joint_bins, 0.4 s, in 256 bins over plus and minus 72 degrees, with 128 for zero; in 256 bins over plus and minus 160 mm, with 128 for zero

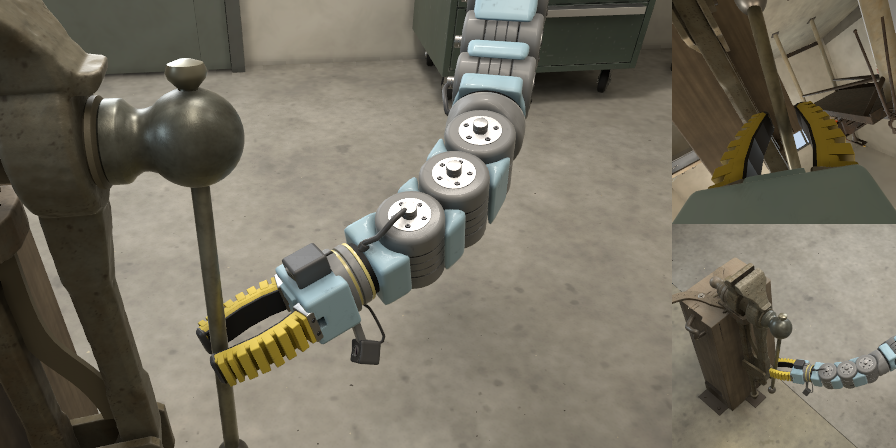R joints 49 9 -2 12 -89 -14 108, 428 -630 534, -3 -97 -23, 98 -7 19, 33. Torso joints 17. Base. Camera 816 -730 977, -69 41 -60, 51 86 0

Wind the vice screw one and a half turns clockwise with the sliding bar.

127 124 124 133 131 126 115 166 128 128 128 128
